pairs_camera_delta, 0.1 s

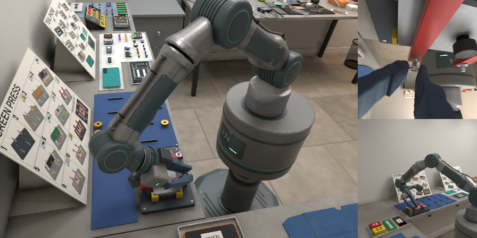R 19 143 746, 67 31 67, -24 -77 59, 16. Base. Camera 657, 6 -77 -64

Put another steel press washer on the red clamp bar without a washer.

position x=+0 y=+1 z=+0 rotation rx=-0.2 ry=-0.6 rz=-0.1 grip=-2 | base forward=+0 left=+0 turn_left=+0.0
